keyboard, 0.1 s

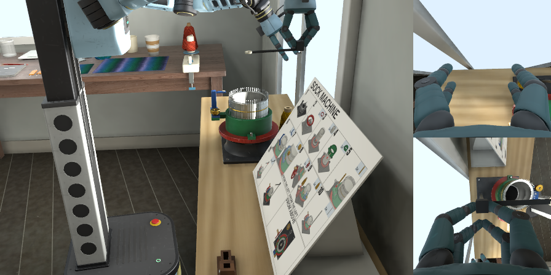R 244 247 1135, -2 98 -22, -100 -2 2, 13, tips 18 -14 129, 19 15 130, -19 5 130, -19 -4 130. L 263 327 1387, 55 83 -2, -3 -1 -100, 100, tips 19 58 131, 19 -58 131, -19 -58 131, -19 58 131. Base. Camera 1321, -2 42 91, 100 4 0

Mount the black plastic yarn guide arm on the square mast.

R> f2 x13 index -1 -1 -1 L> x1
